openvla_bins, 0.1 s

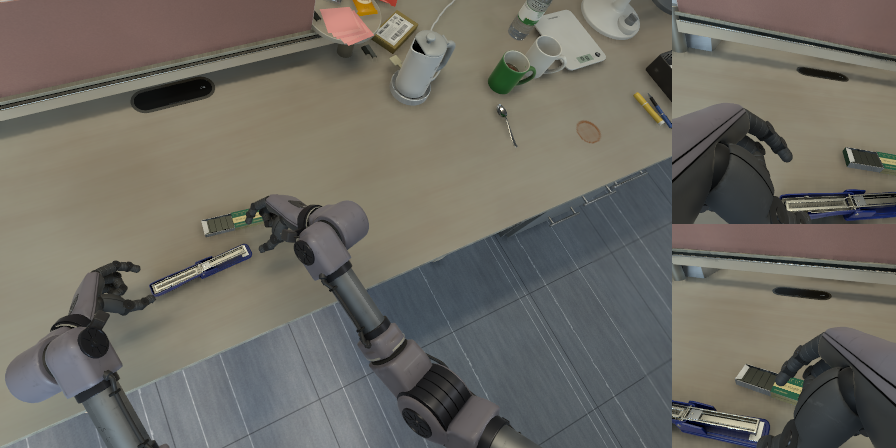R -158 18 882, -61 53 59, -38 -85 37, 33, tips 15 14 125, 23 79 126, 5 44 74, -11 40 66, -27 38 59. L -364 114 802, 49 -2 87, 62 71 -33, 32, tips 15 -14 124, 23 -79 125, 5 -43 74, -11 -40 66, -27 -38 60. Base. Camera 929, 16 -38 -91

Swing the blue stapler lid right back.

134 126 122 128 128 128 87 128 128 128 128 128 128 128 128 128 128 128 128 128 128 128 127 129 119 128 128 128 85 128 128 128 128 128 128 128 128 128 128 128 128 128 128 128 128 128 128
